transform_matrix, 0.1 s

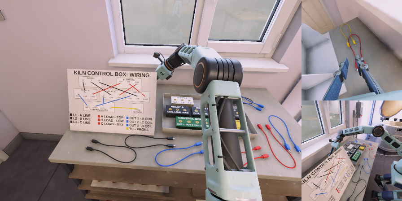R 719 230 116, 13 66 -74, 98 -21 -2, 26. Base. Camera 5 142 588, 77 6 -63, 8 -100 0
matrix: 0.171 0.977 0.130 0.719 0.723 -0.214 0.657 0.230 0.670 -0.018 -0.742 0.116; gripper: 0.026
base: 0.000 0.000 0.000

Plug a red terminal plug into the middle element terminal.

matrix: 0.168 0.976 0.141 0.720 0.726 -0.219 0.652 0.231 0.667 -0.007 -0.745 0.078
